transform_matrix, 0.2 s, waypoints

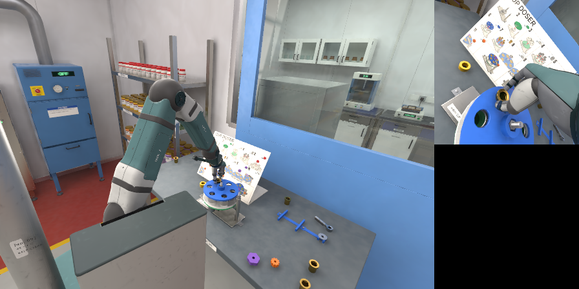R 275 -484 143, 0 1 -100, 37 -93 0, 18, tips 15 24 124, 15 68 126, 6 45 63. Base. Camera -417 87 729, 72 -57 -40, -61 -79 5
matrix: 0.928 0.373 0.003 0.275 0.373 -0.928 0.005 -0.484 0.004 -0.004 -1.000 0.143; gripper: 0.018; thumb: 0.015 0.024 0.124; index: 0.015 0.068 0.126; middle: 0.006 0.045 0.063
base: 0.000 0.000 0.000

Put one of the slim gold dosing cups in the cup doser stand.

matrix: 0.926 0.377 -0.004 0.272 0.377 -0.926 0.003 -0.486 -0.003 -0.004 -1.000 0.164; gripper: 0.021; thumb: 0.015 0.020 0.124; index: 0.015 0.071 0.126
base: 0.001 0.000 0.000
